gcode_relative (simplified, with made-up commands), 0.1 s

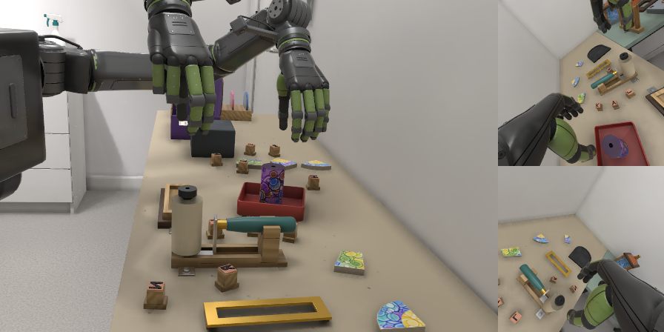R 423 -20 218, 0 0 -100, 55 -83 0, 59, tips 15 10 124, 24 84 125, 7 84 125, -10 41 66, -21 39 59. L 542 207 167, -1 0 -100, -44 90 0, 64, tips 15 -7 124, 21 -86 126, 4 -86 125, -13 -87 121, -28 -89 109. Base. Camera 615 -640 358, -16 94 -30, 98 19 6

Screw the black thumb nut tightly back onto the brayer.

M2
